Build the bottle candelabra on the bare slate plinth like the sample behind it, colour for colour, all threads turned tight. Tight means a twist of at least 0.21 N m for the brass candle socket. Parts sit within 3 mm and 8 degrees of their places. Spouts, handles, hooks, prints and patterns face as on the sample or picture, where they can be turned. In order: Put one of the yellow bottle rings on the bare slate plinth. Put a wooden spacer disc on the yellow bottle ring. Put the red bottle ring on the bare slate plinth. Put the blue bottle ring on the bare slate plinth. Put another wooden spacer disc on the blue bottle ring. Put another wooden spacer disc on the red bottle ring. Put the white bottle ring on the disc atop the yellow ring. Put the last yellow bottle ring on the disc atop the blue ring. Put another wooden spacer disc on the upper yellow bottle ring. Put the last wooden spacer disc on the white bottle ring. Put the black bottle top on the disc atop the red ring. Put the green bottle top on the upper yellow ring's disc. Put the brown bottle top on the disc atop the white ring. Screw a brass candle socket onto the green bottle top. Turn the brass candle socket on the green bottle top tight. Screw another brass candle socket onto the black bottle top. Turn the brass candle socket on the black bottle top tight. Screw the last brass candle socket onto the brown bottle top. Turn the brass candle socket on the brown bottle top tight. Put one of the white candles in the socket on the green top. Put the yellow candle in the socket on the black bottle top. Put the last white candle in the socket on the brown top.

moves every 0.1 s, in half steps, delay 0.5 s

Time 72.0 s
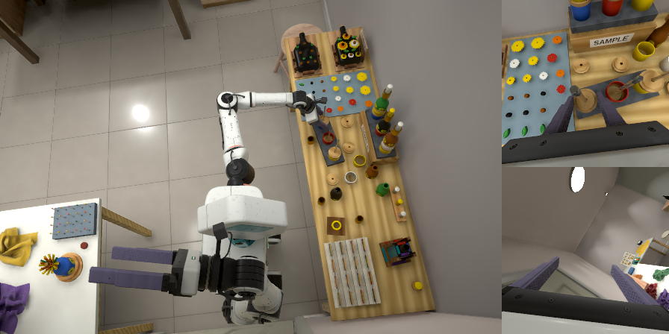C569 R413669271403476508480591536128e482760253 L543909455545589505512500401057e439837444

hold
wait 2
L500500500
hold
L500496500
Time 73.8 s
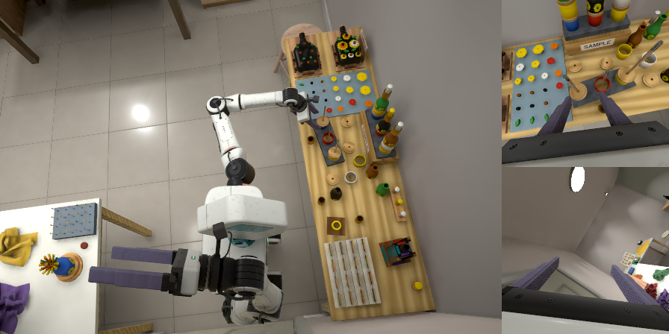C569 R413669271403476508480591536128e482760253 L534890445546589502503501400069e430840441

L530460404498520501500
L533472401498520501500
L533490399500520500500
L531504402500518500500
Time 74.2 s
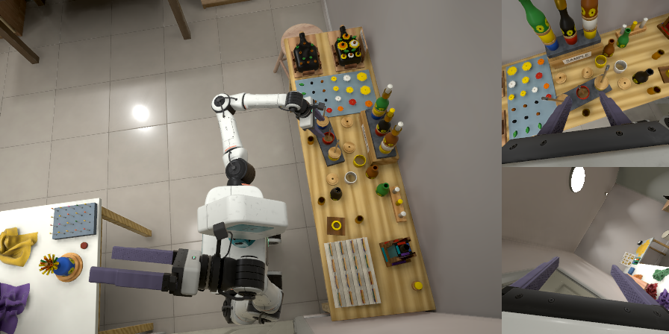C569 R413669271403476508480591536128e482760253 L539876427545589496490500400069e440837444

L527530414498518501500
L522554430497516499500
L515580455499516498500
L507598475499516498500
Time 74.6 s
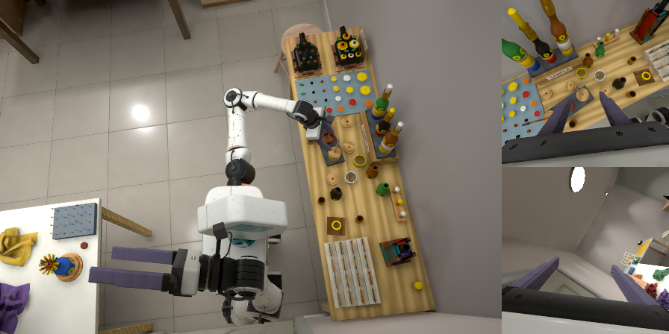C569 R413669271403476508480591536128e482760253 L545868409544589490478500402069e451833445

L501606489499516498500
L499606498500516500500
L499604503500514500500
L498598501499510498500
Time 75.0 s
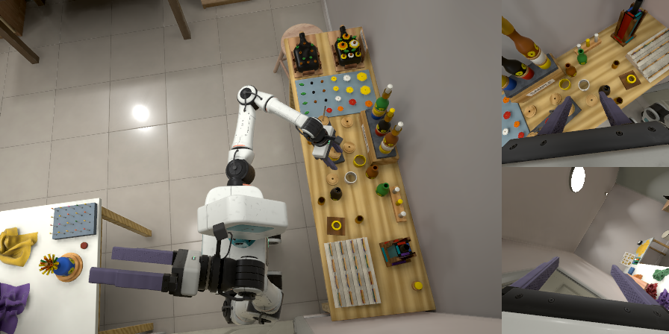C569 R413669271403476508480591536128e482760253 L551874390542589485466500406069e464830445

L498578501499506498500
L498552501500504500500
L500524500
L500506500
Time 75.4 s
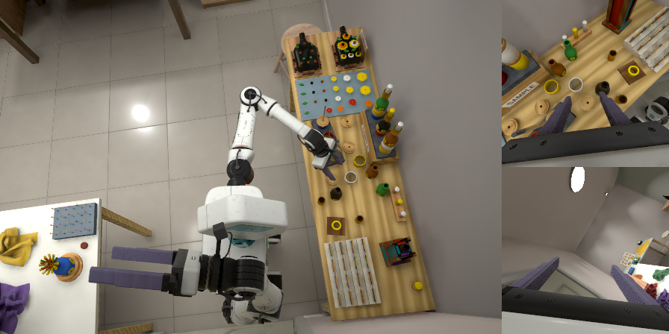C569 R413669271403476508480591536128e482760253 L552899386540589479453500412069e465833445

hold
hold
L498510501
L498522501498502501500
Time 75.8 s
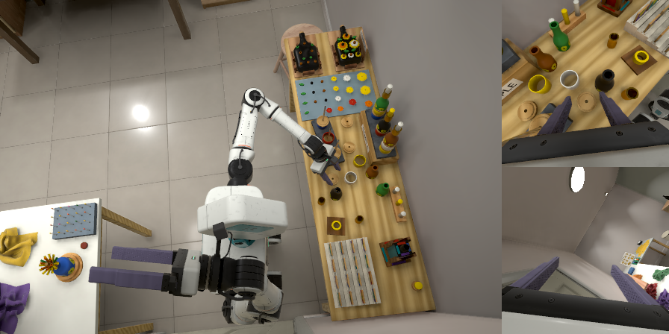C569 R413669271403476508480591536128e482760253 L552913386539589477449500414069e466835444

L498534501
L500536500
L501530502
L500522500
L500512500
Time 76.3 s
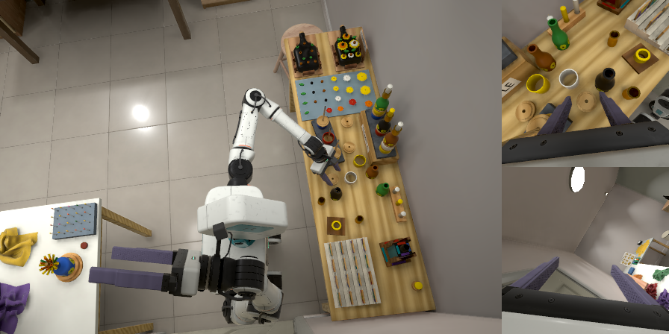C569 R413669271403476508480591536128e482760253 L551916386539589477449500414069e467835444

hold
hold
L500500500500500500460
L500500500500500500460
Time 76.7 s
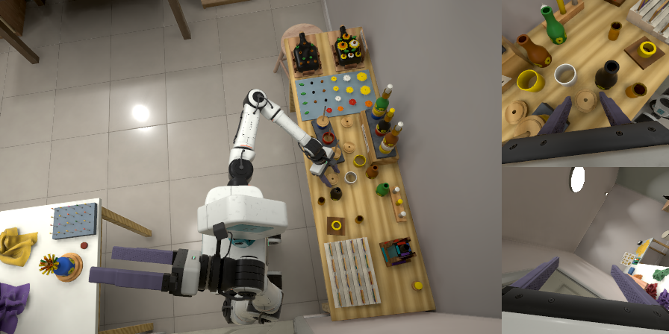C569 R413669271403476508480591536128e482760253 L551922386539589476448500414069e468836444

L500500500500500500460
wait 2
L500500500500500500490
L500496500500500500490
L500478500500500500490
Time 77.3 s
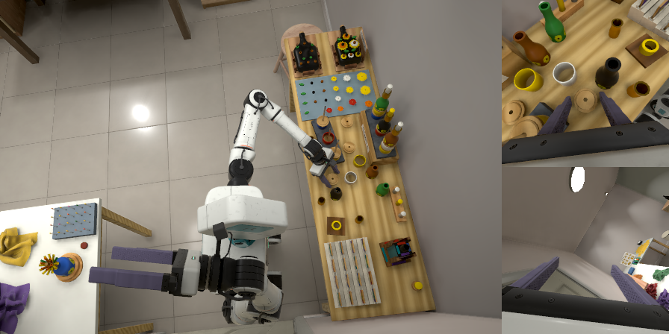C569 R413669271403476508480591536128e482760253 L551924386539589476448500414069e469836444

L500454500
L500428500
L500408500
L500398500
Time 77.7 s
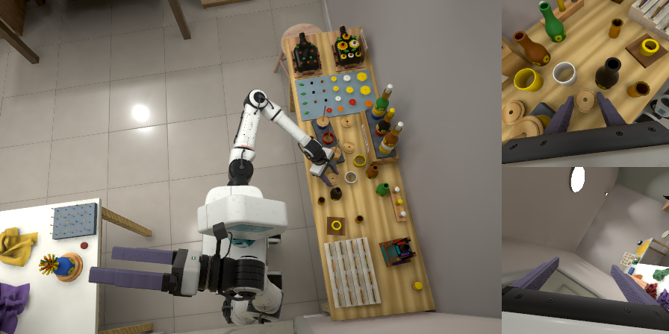C569 R413669271403476508480591536128e482760253 L551924386539589476448500414057e469836444

L501396502
L500396506501498502500
L500400515501494502500
L499404530500484500500
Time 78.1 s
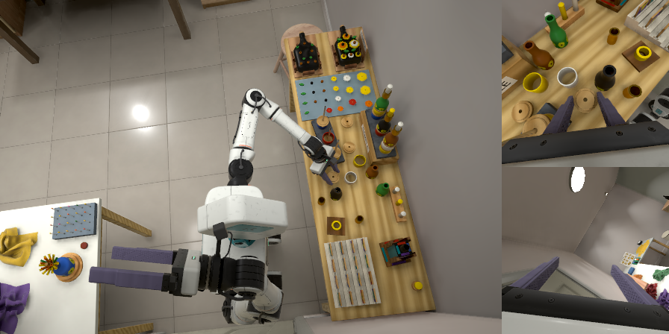C569 R413669271403476508480591536128e482760253 L551912387539589476448500414057e465834445

L500410544500474500500
L499426561500468500500
L498444572500464500500
L497464581500464500500
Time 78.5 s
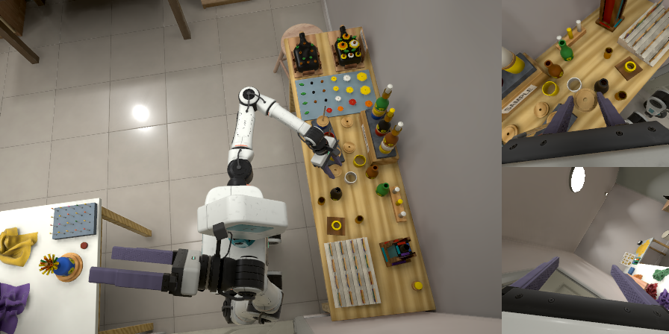C569 R413669271403476508480591536128e482760253 L551891387539589477449500414057e463832445

L496476585500464500500
L495488588500464500500
L495496588502464499500
L495508588503464501500
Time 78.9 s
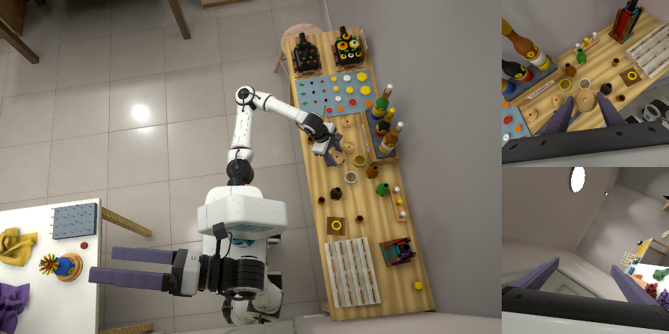C569 R413669271403476508480591536128e482760253 L551871399543589485468499405057e459831445

L495520583500466500500e479508500
Re500500500 L496542566500470500500e479512499
L496558547502476499500e480510498
L499554523502484499500
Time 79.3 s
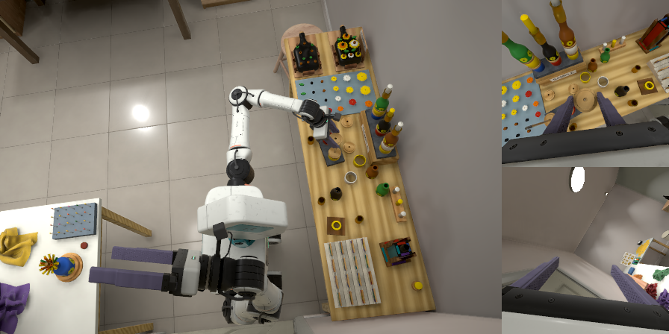C569 R413669271403476508480591536128e482760253 L550866415545589495491499400057e454831445

L498544507500492500500
L498522501
hold
L500500500
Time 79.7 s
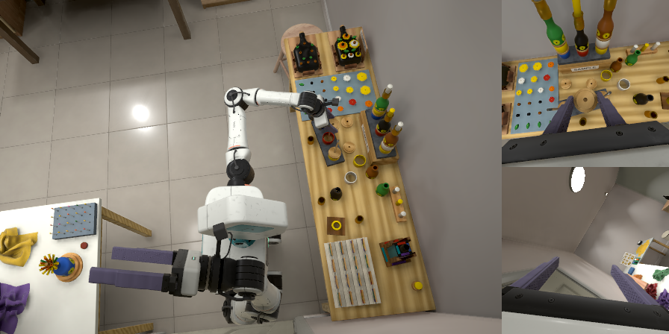C569 R413669271403476508480591536128e481760253 L549871432545589506516499401057e449833445

hold
L500502500
L501510497
L501518497503498501500
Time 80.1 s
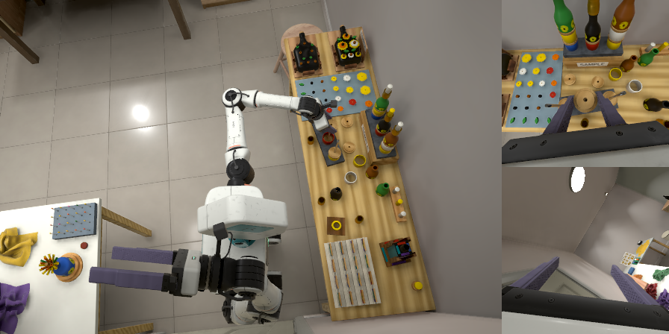C569 R413669271403476508480591536128e481760253 L549880435544589510524499403057e447833445

L499524498
L500526500
L500526500
L500522500
L500514500
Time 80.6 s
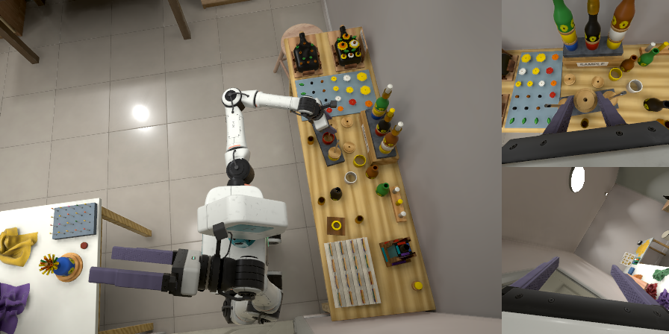C569 R413669271403476508480591536128e481760253 L549882435544589511524500403057e447833445

hold
hold
hold
L501504502
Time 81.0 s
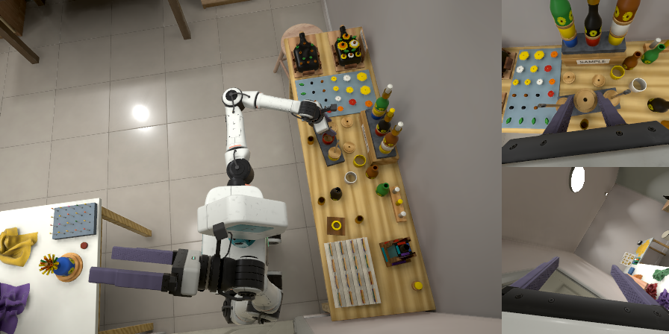C569 R413669271403476508480591536128e481760253 L549887435543589512525501403057e447833445

L503502501
hold
L501502504
L499502503
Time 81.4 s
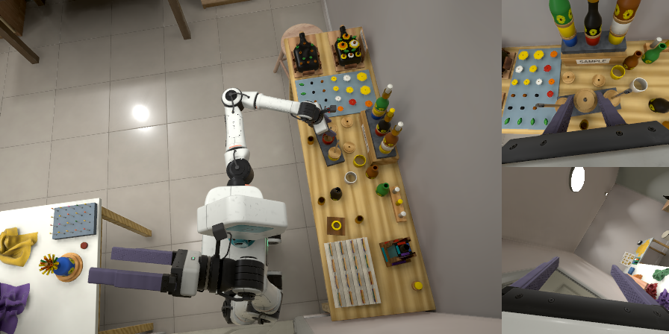C569 R413669270403476508480591536128e481760253 L549887435544589512525501403057e446833445

hold
L497500499
L497500497
hold
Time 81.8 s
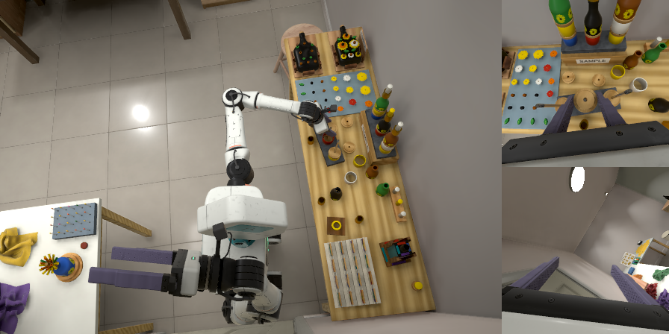C569 R413669271403476508480591536128e481760253 L549887435544589512525500403057e447833445

L501500497
L503500497
hold
L504500499
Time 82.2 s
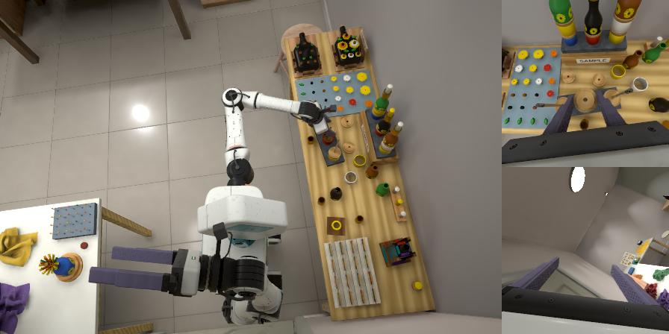C569 R413669271403476508480591536128e481760253 L549888435544589512525500403057e446833445

hold
L503498501
L501500504
L501502502
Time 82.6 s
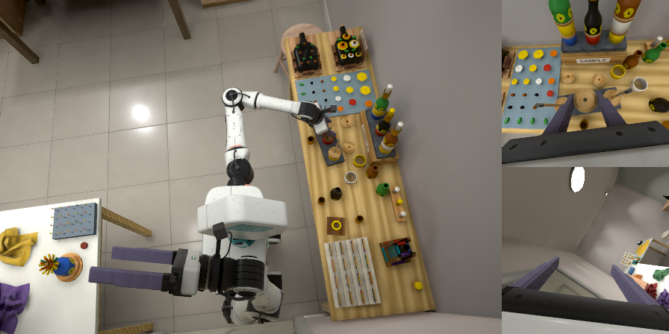C569 R413669271403476508480591536128e481760253 L549888435543589512525501403057e447833445

L500504500
L499504498
hold
hold
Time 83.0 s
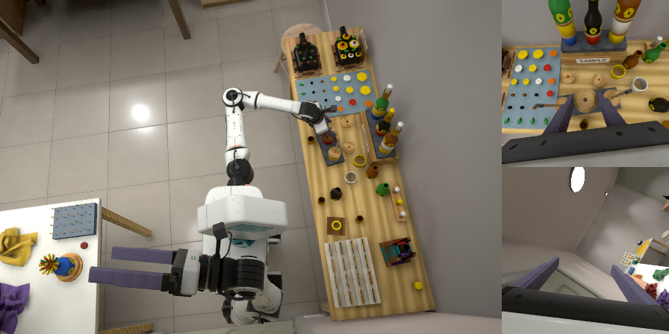C569 R413669271403476508480591536128e481760253 L549888435543589511525500403057e447833445

hold
L500516500
L500536500
L500560500
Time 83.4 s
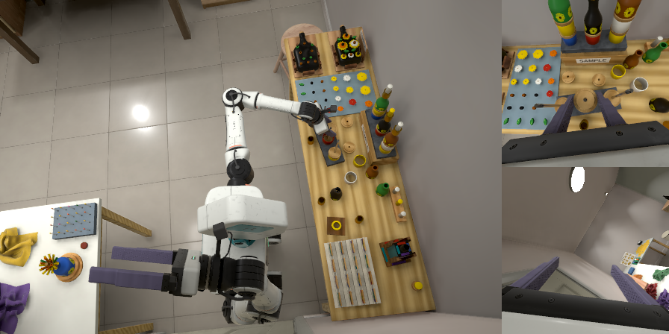C569 R413669271403476508480591536128e481760253 L549888435544589512525501403057e447833445

L500572500
L500566500
L500550500
L500532500
L500520500
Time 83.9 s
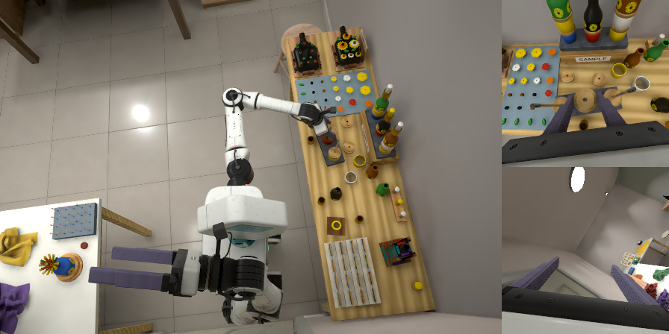C569 R413669271403476508480591536128e481760253 L549894435544589512525500403057e447833445

L500516500
L500514500
L500508500
hold
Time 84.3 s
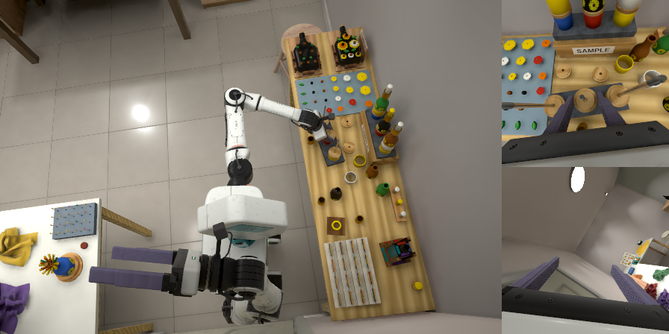C569 R413669271403476508480591536128e481760253 L549907435544589511525500403057e448833445

hold
L498504501500500500512
hold
hold
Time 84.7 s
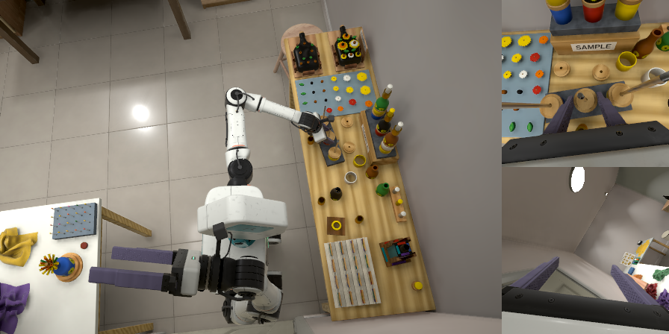C569 R413669271403476508480591536128e481760253 L549910435544589511525500403057e448833445

L500504500
L500496500
L499476498
L500452500
L500424500e489504499
